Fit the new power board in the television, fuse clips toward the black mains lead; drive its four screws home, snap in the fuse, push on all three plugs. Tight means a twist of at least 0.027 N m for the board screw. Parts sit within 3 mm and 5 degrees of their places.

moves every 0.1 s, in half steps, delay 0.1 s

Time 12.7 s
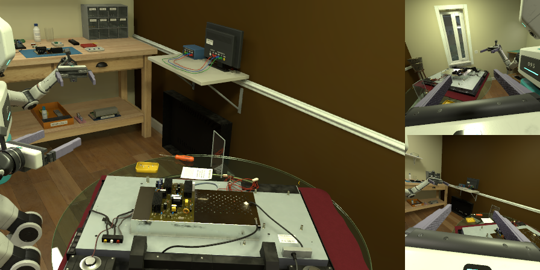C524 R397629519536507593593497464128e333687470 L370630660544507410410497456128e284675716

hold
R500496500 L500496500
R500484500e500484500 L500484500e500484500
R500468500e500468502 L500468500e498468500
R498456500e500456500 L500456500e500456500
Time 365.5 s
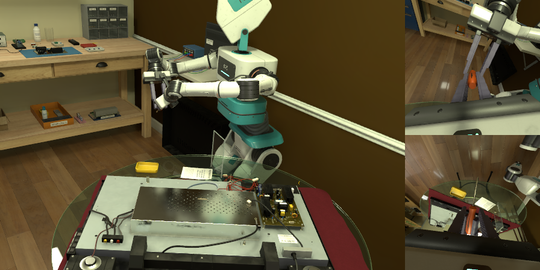C524 R460659675520582446594500535046e464640774 L461656672472558577571459557022e549604592

R490466522
R492464525
R493470521
R497480514
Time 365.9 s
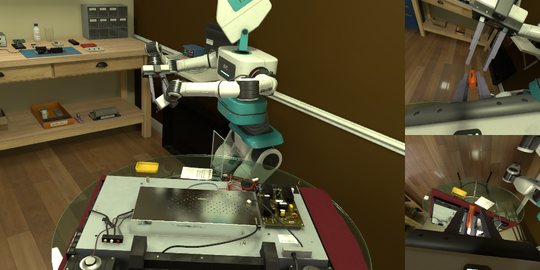C524 R459652680520582446594500535046e463636777 L461656672472558577571459557022e549604592

hold
hold
hold
R496488507 L498492483501492494500
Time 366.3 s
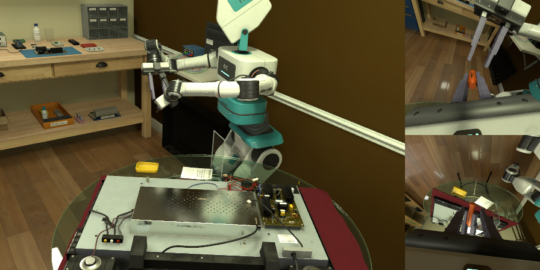C524 R458651680520582446594500535046e463636777 L461656672472558577571459557022e549604592

R494476517 L497484464501482486500
R493470521 L496478450501476480500
R492468523 L496476443501474478500e521470499
R492466525 L495476439502472476500e523470500
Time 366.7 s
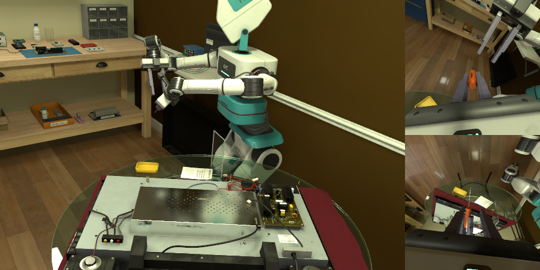C524 R457644685520582446594500535046e462632779 L460652662467561572555450567022e553599591

R492466523 L499476440502472476500e523474500
R493472519 L499478440501472478500e521480499
R497478514 L499482440503472478500e518480500
R498490508 L502484441504472476500
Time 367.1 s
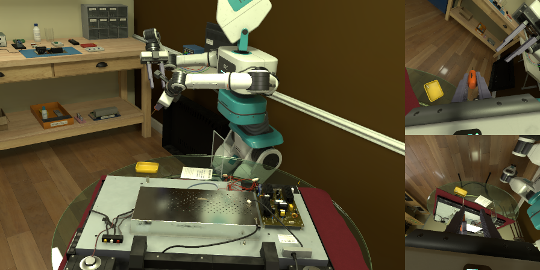C524 R455638689520582446594500535046e462629781 L460647648463566566529441575022e558594591

L503486439503472478500
L505488439503470478500e520498495
L507490440503470478500e520502495
R500500500 L509490440503470480500e520502495
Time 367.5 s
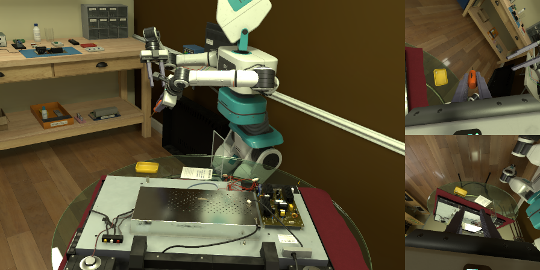C524 R455638689520582446594500535046e462629781 L461644635461570559501436576022e562593590

L511492441505470481500e518504494
L511492441505470481500e517502496
L513492441505470481500e516504496
L515494442505470481500e516506496
